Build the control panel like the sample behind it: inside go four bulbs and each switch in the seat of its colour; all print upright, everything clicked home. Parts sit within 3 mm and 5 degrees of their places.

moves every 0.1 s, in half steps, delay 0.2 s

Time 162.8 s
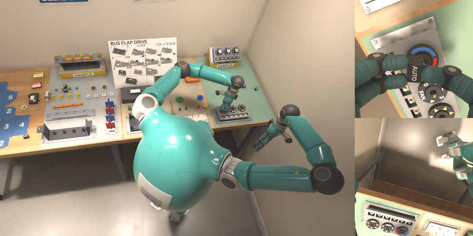C557 R629745382500600500417500444126t500425646i512574647m488574647e630670309 L595783458493600504515497599012t500516629i512487630m488486630e525726475

L521532481502460501500
L511518491500478500500
hold
hold
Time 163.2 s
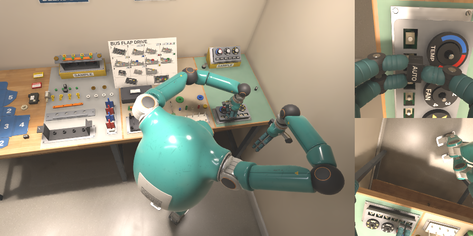C557 R629745382500600500417500444126t500425646i512574647m488574647e630670309 L602790452491600503481495598012t500516629i512487630m488486630e534730467

hold
L500512500
L501522498501500498500
L503520497
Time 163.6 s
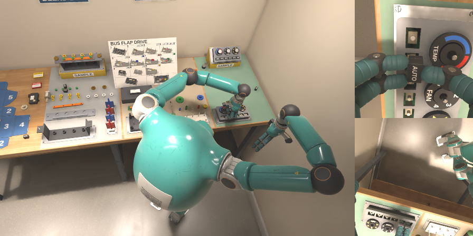C557 R629745382500600500417500444126t500425646i512574647m488574647e630671309 L602790452491600503480496598012t500516629i512487630m488486630e534730467

L507510495
L507506495
L507506495
L500504500502500491500
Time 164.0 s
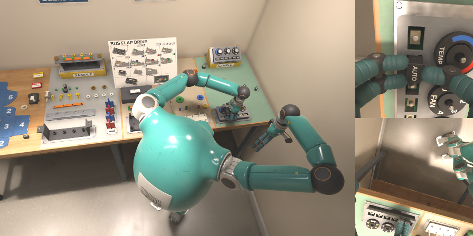C557 R629745382500600500417500444126t500425646i512574647m488574647e630671309 L603794451492600503480495598012t500516629i512487630m488486630e535732466

L494504500504500483500
L494504500503500487500
L499500502
hold
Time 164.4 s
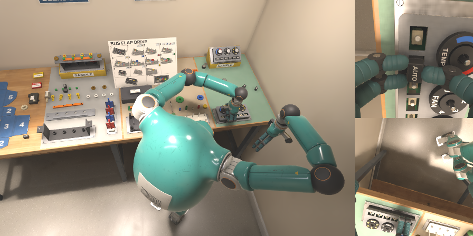C557 R629745382500600500417500444126t500425646i512574647m488574647e630671309 L603795451499600505480495598012t500516629i512487630m488487630e532733468

Lt500496500m500504498
Lt500497499i500503499m500503498
Lt500499500i500501500m500501500
Lt500501499i500499500m500499500
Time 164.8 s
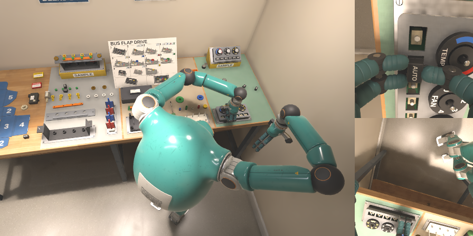C557 R629745382500600500417500444126t500425646i512574647m488574647e631671309 L603795451500600505480495598012t500516629i512487630m488487630e531733469

Lt500502499i500498500m500498500
Lt500502499i500498500m500498500
Lm500498500
Li500498500m500498500
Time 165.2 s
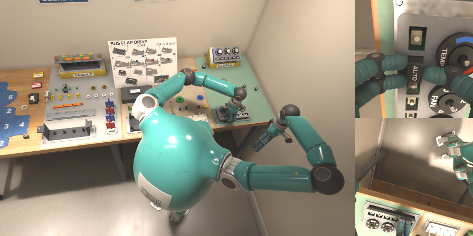C557 R629745382500600500417500444126t500425646i512574647m488574647e630671309 L603795451500600505480495598016t500518629i512485630m488485630e531733469

hold
L501498498t500500501
L501486496498500499500i500499500
L501476493497500497500
L502486486494500498500
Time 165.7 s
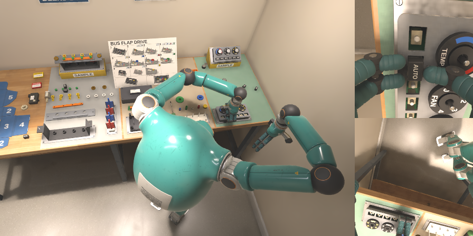C557 R629745382500600500417500444126t500425646i512574647m488574647e630671309 L603795451500600505480495598019t500519629i512483630m488483630e532733469

L502502479490500499500
L504514483
L502518494
L500520500
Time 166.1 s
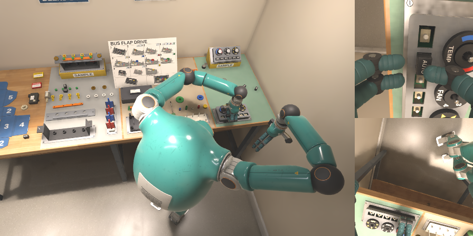C557 R629745382500600500417500444126t500425646i512574647m488574647e630671309 L603792448501600501480499598019t500519629i512483631m488483630e531732469

L498526499
L498532499t500502503
L498536496t500503505
Lt500504507
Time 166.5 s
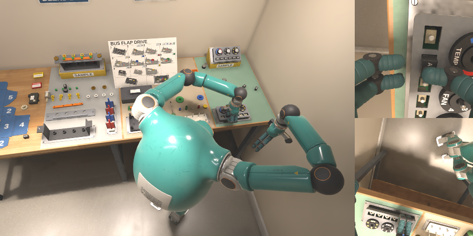C557 R629745382500600500417500444126t500425646i512574647m488574647e630670309 L604794448502600501479500598017t500516626i512483631m488483630e532734468

Lt500505509
L498530493t500506511
Lt500507512
L498526493t500508513
L500510494t500509513
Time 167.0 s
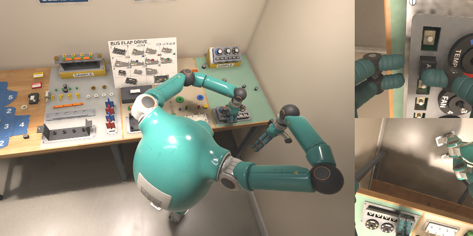C557 R629745382500600500417500444126t500425646i512574647m488574647e630670310 L604795448502600502479499598016t500516623i512483631m488483630e532734468

L495488496t500509513
L479466503497494500500t500509511
L456448515497486500500t500512506i500496500m500496500
L428450526496482499500t500504498
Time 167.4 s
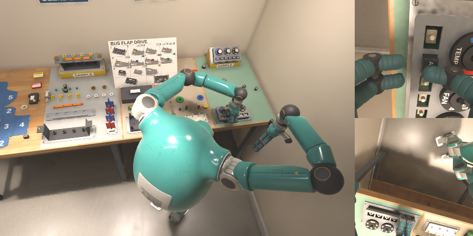C557 R629746382500600500417499444126t500425646i512574647m488574647e631671309 L604793447501600501480500598019t500518631i512483631m488483630e532733469

L405470532496480499500t500498493
L395488534497478500500t500495493
L395492534496478502500
L395494534494480500500
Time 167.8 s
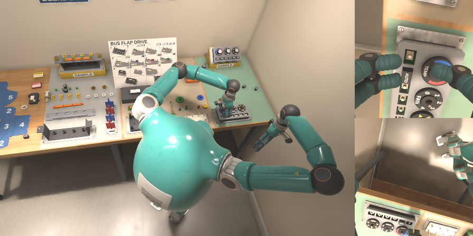C557 R629745382500600500417500444126t500425646i512574647m488574647e631671309 L590784452502600499468502595030t500526634i512479631m488480630e518729478

L395498534497480500500
L395500534497480500500
L395500534497480500500
L395502534497478500500
